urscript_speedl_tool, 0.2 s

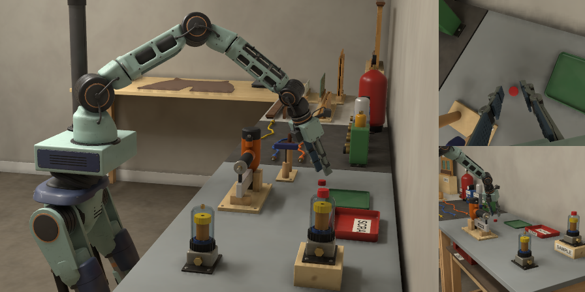R 340 573 2132, 41 89 21, 45 0 -89, 40. Camera 636, 0 23 97, 100 -1 0

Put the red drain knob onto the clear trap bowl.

speedl(in_tool([-0.015, -0.003, 0.019, 0.01, 0.00, -0.02]), a=5)
rq_move(181)
